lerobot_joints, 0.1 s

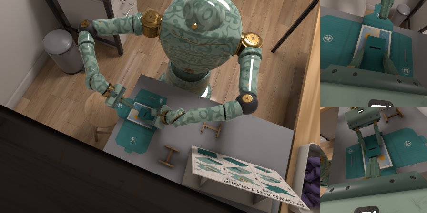R joints 105 75 -89 108 -65 65 -78, 527 -241 69, 13 78 -62, 98 -19 -3, 0. L joints 116 8 -107 83 -63 42 -54, 542 -143 24, -8 -69 -71, -99 13 0, 53. Torso joints 144. Base. Camera 850 -17 1075, -33 -8 -94, -26 97 1
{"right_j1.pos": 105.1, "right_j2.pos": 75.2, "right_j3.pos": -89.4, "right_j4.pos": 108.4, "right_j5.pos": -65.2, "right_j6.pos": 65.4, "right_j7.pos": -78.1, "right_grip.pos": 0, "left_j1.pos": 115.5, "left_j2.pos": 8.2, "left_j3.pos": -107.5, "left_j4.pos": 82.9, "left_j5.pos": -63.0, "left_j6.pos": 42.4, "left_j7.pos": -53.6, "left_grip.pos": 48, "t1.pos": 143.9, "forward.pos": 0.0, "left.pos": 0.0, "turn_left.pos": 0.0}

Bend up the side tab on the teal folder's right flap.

{"right_j1.pos": 107.7, "right_j2.pos": 78.8, "right_j3.pos": -89.9, "right_j4.pos": 110.7, "right_j5.pos": -72.0, "right_j6.pos": 66.7, "right_j7.pos": -64.4, "right_grip.pos": 36, "left_j1.pos": 115.2, "left_j2.pos": 7.8, "left_j3.pos": -108.1, "left_j4.pos": 82.7, "left_j5.pos": -63.4, "left_j6.pos": 42.0, "left_j7.pos": -53.3, "left_grip.pos": 44, "t1.pos": 143.4, "forward.pos": 0.0, "left.pos": 0.1, "turn_left.pos": 0.0}
